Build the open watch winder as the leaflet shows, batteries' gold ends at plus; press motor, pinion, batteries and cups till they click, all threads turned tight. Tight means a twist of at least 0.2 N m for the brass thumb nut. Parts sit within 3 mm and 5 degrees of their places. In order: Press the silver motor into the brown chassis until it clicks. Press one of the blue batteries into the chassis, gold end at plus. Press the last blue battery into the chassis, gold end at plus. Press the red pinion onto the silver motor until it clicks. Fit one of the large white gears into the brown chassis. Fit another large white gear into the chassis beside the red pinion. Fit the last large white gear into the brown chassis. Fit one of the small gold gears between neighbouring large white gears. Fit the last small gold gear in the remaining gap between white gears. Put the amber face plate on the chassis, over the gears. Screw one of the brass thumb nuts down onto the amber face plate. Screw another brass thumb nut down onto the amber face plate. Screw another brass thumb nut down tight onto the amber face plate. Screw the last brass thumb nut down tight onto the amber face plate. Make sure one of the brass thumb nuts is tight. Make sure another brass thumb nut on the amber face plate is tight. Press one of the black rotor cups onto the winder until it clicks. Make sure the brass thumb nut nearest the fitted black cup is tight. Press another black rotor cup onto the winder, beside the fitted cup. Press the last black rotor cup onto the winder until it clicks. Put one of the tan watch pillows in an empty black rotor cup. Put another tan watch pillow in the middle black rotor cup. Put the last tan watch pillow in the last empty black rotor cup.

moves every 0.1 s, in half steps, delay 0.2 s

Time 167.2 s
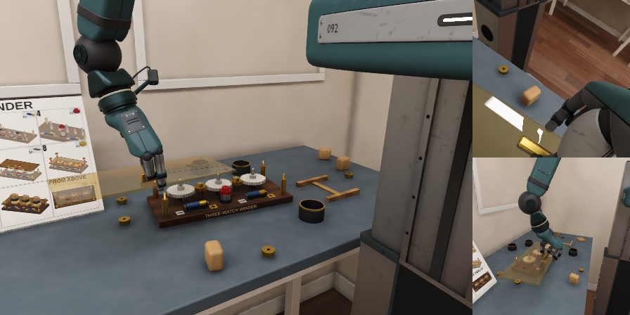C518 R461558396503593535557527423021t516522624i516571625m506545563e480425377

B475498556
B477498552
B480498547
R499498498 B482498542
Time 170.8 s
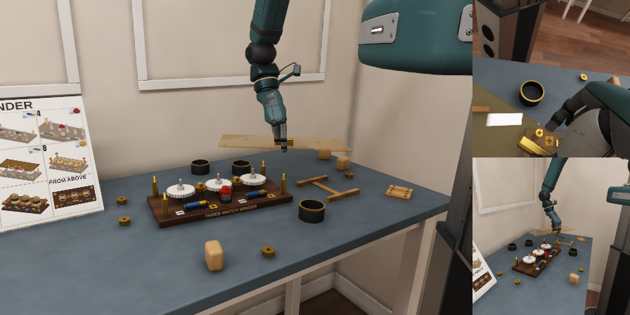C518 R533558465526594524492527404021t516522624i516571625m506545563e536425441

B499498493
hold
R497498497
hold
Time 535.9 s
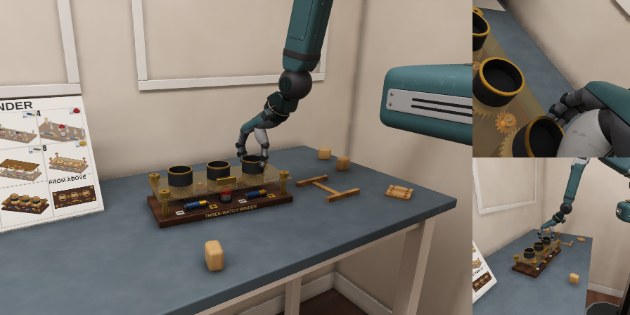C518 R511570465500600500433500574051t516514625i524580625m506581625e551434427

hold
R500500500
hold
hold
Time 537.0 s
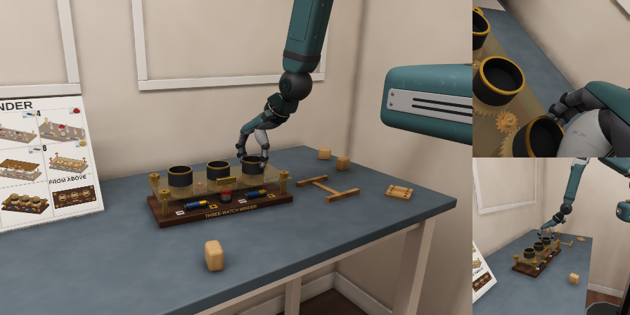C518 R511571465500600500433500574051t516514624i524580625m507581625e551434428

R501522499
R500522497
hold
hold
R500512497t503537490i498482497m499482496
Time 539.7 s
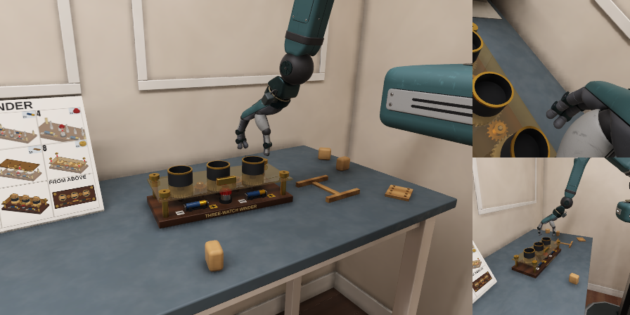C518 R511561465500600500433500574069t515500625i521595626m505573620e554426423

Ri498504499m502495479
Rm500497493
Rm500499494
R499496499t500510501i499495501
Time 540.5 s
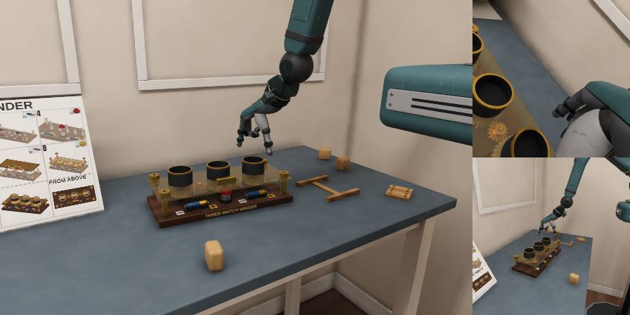C518 R511559464501600501431500572054t515500624i515595626m506543574e555423421

R453514422508466497500t500514500i500490499
R453516413507466496500t500506500i500489500
R458516410507466496500t500503500i500489500
R462518409508464497500t500502500i500495500
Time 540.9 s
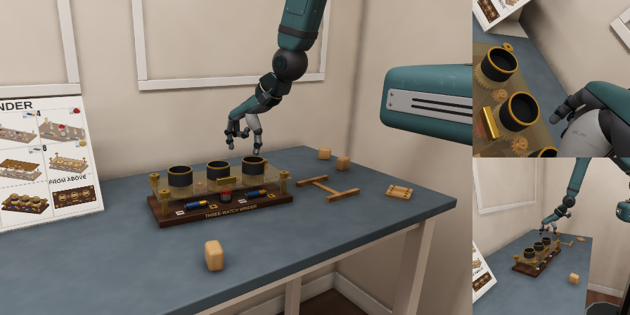C518 R502559450503600506417499556032t515516624i515583625m506543574e548424414

R464518408508464497500i500495500
R467516407508466497500t500503500i500498500
R472516407510466498500t500504500i500495500m500500499
R477516406510466498500t502517497i502482496m500500497
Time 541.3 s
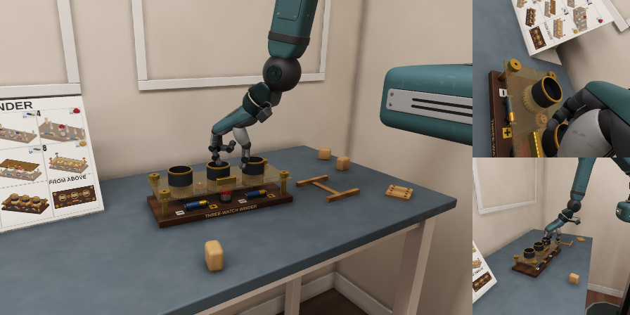C518 R494563432504599514406499533026t515518624i515575625m506543574e541426406

R482518406508466497500t501506499i501493499m500500499
R485518406508466500500t500497501i500505501m500500501
R489516404508466500500
R493516405508466500500t499493501i499508501
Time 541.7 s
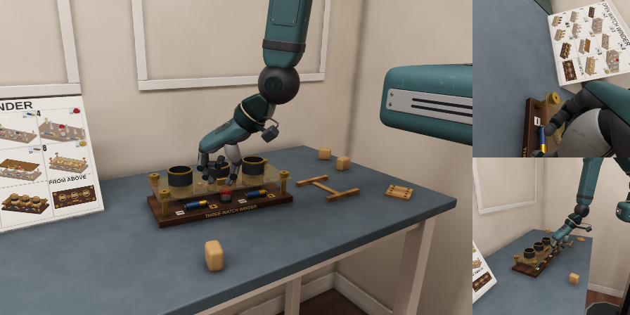C518 R490567413501598521400499508010t516528623i517564624m506543573e534429396

R498516412508466500500
R501516421508470500500
R501522441506478500500
R502526463503488500500
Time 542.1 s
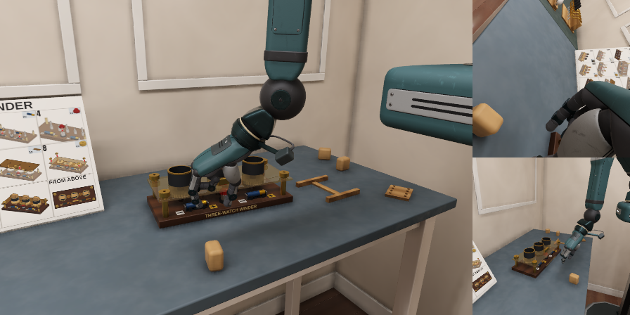C518 R489570394495596528402500482024t515520624i515574625m506543574e530431385

R501518482500494500500
hold
hold
hold
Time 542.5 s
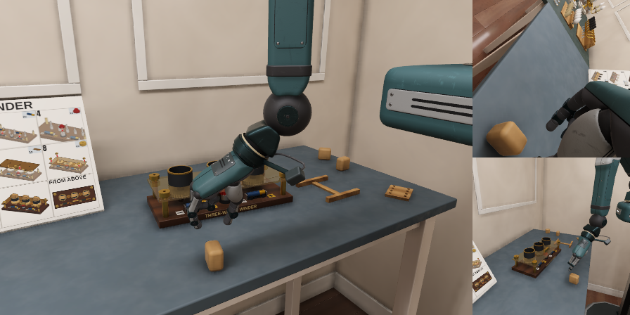C518 R489574388492595530403500474024t515520624i515574625m506543574e527435382

R503516491
R504532484499498501500
R504540484500498500500
R503542489500498500500
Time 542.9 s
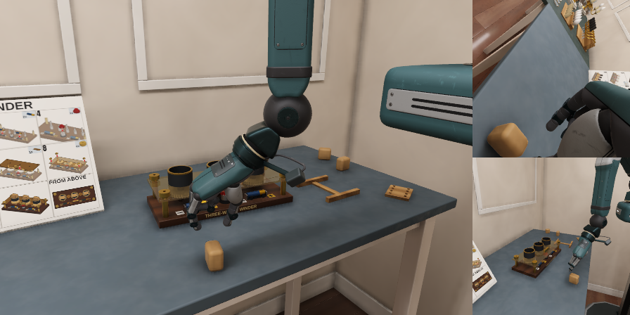C518 R489576386492595529404500474024t515520624i515574625m506543574e525438382

R500536494
R500528497
R500516500
hold
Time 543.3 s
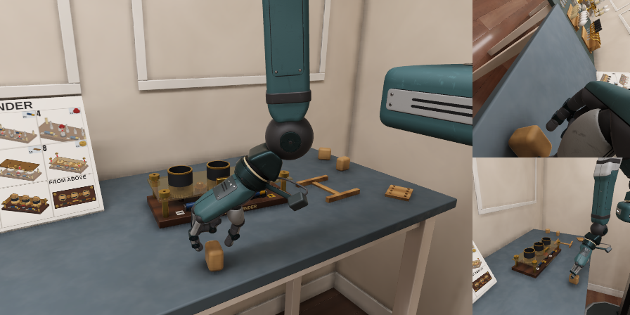C518 R489584384491595529404500472024t515520624i515574625m506543574e521446381

hold
hold
Rt500506500i500495500
hold
hold
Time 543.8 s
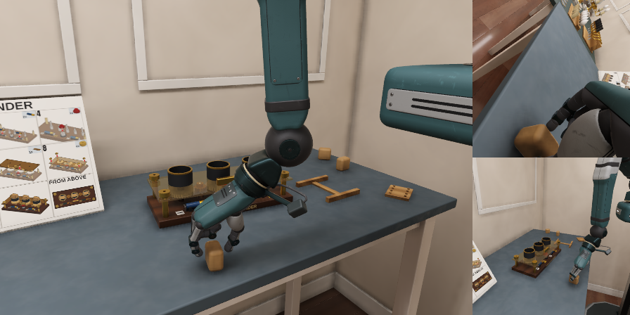C518 R490586384491595529404500472024t515520624i515574625m506543574e521446381

Rt500504500i500495500
Rt500504500i500495500
Rt500504500
Rt500501500i500499500
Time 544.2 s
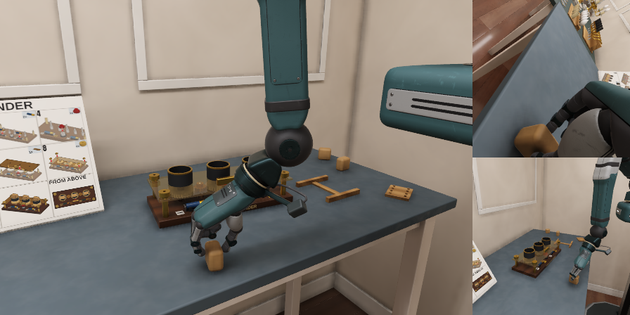C518 R490586384491595529404500472014t515526624i516568625m506543574e521446381

Rt500504499i500495499m500500499
Rt501507498i501492498m500500497
hold
Rt500508498i501491498m500500497
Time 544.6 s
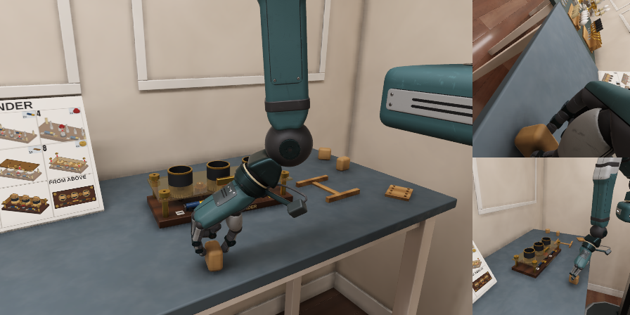C518 R490586384491595529404500472012t515528624i515566625m506544572e521446381

Rm500500497
Rm500500497
Rm500500497
hold
R500486500t501508498i501493498m500500497
R501462501
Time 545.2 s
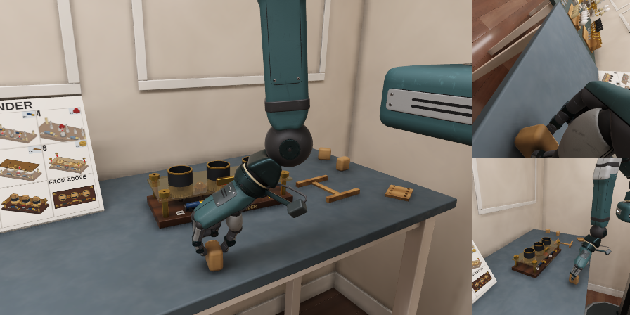C518 R490586384491595529404500472011t515528624i515565625m507544568e521446381

R505444515500504500500m500500497
R508434541500512500500
R513440568500518500500
R522454587499524499500m500501498
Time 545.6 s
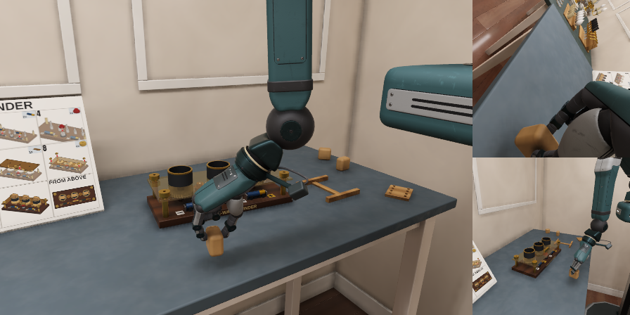C518 R490575388492595529403499476011t515528624i515566625m507544565e526436383

R529464597501526499500
R534466601501526499500
R535466602500528500500
R535468602500528500500
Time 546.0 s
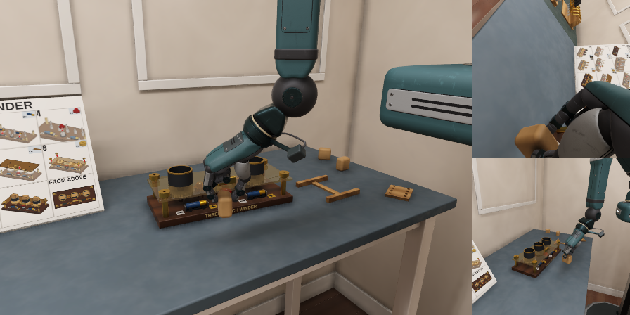C518 R496566407498596529400500494011t515528624i515566625m507545563e535427394

R529470603501526499500
R521470606501524499500
R517470607503524500500
R517470607501524501500
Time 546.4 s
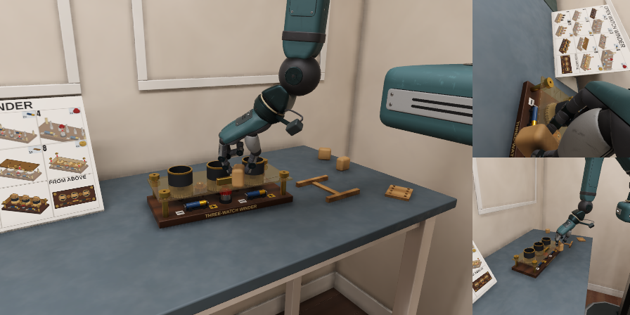C518 R502560429504596529401500514011t515528624i515566625m507545563e544422405

R520472607500524500500
R524472606501522499500
R529480600501520499500
R532492591500520500500
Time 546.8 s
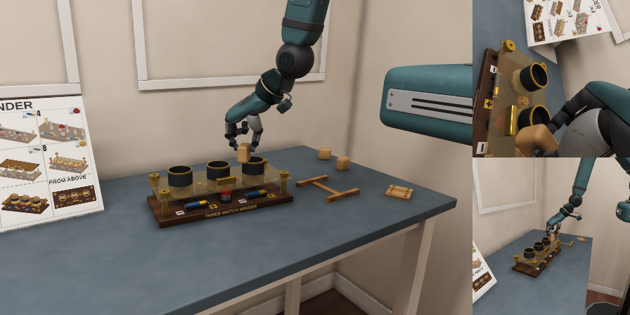C518 R506554451509596528405500531011t515528624i515566625m507545563e552419412

R526514569500516500500
R515534536
R507536513
R503518503
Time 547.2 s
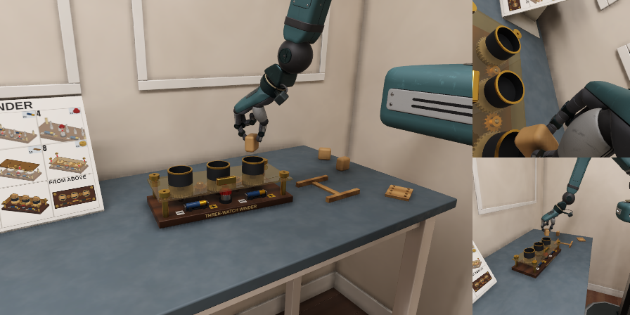C518 R510556465512596526409500541011t515528624i515566625m507545563e555422419

hold
hold
hold
R500508500501500501500
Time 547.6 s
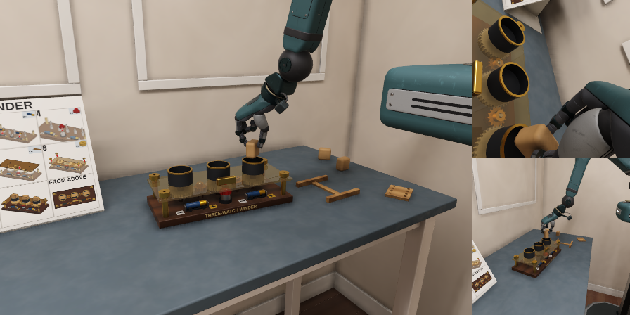C518 R511558465512596527409500541011t515528624i515566625m507545563e554424421

R503516500
R503522500
R500522500
R500522500
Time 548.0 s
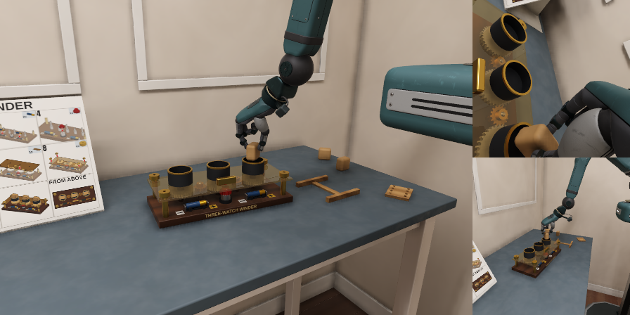C518 R511561465512595528409499541011t515528624i515566625m507545563e552427422

R500520500
R501516499
R500510500499502501500
R499504501493510504500
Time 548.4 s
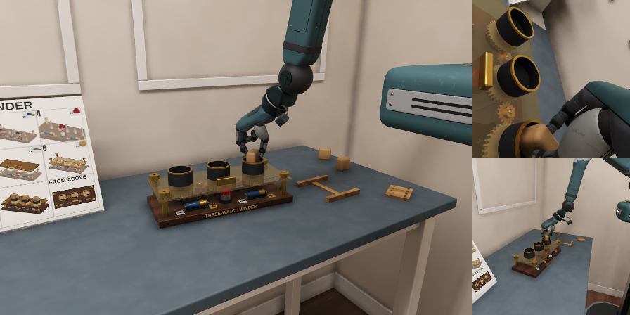C518 R511566465512595528409500541011t515528624i515566625m507545563e551430424

R500502503486518506500
R502502504483522509500
R502502504483526509500
R503502503483526512500
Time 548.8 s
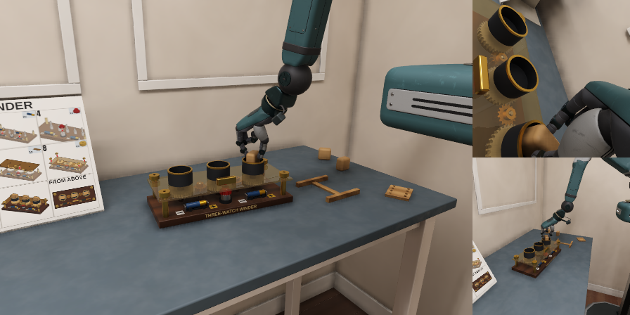C518 R511566465510598519414499551012t515528624i515565625m507545563e551430424

R503502503483526512500
R503502503485526510500
R504502504486528512500
R504502504486528514500
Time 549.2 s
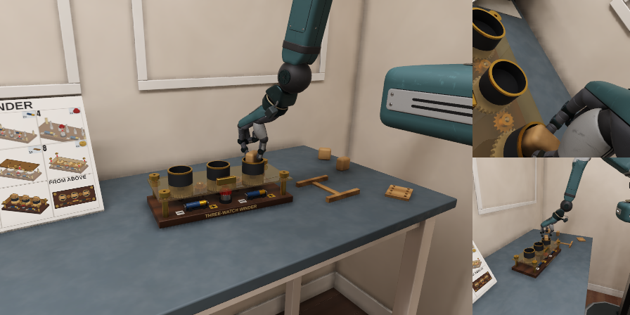C518 R511566465505600506425500567011t514528624i515565625m507545563e552430425

R504502501486528514500
R504502501489526514500
R504502501489526514500
R504502501488528516500
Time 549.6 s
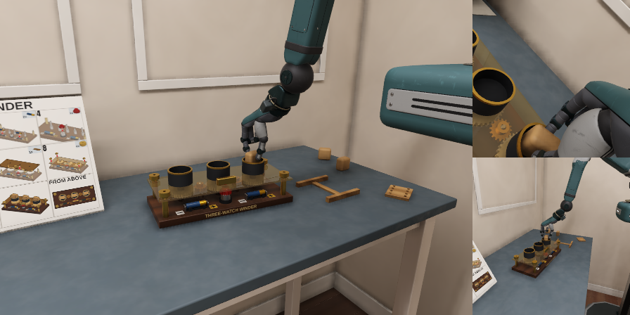C518 R511566466494600497440499580012t514528624i515565625m507545563e553430426

R504504501489526517500
R504504501492524517500
R506502500493522516500
R503502500496514510500
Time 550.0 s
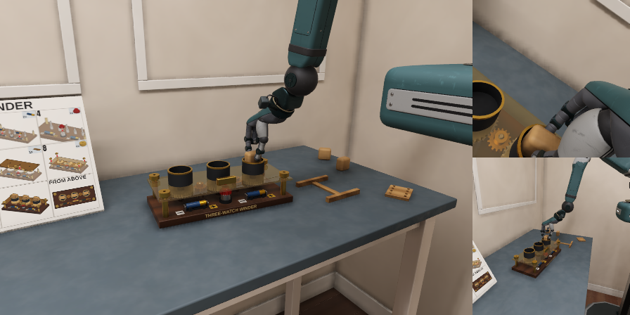C518 R511566466481598492457499590011t515528624i515565625m507545563e553431427

R500502500497506503500
hold
hold
R500500500t501506499i500494499
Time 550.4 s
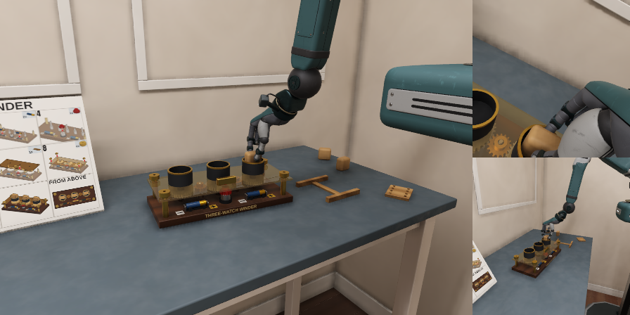C518 R512566466476597491463500593011t515528624i515565625m507545563e553431427

Rt500502500i500498500
R500498500t500499500i500501500
Rt500497500i501503500
R500498500t500495500i500505500
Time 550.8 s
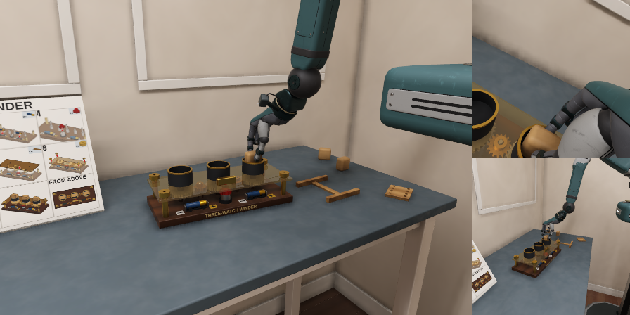C518 R512566466476597491463500593013t515527624i515566626m507545563e554431427

Rt500493500i500507500m500499505
R500498500i500505500m500498507
Rt501497500m500498508
Rm500500506
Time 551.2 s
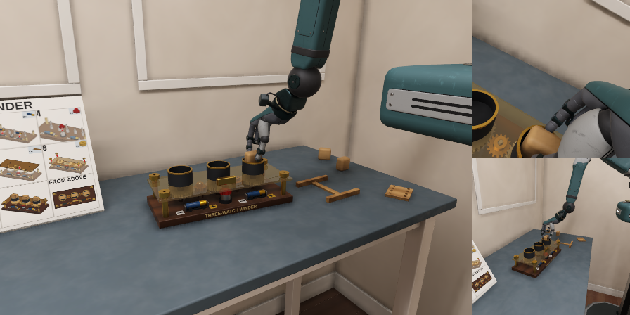C518 R512566466476597491463500593022t514521624i515573625m507543567e554431427

Rm500501505
R500496500
R500474500
R501452501
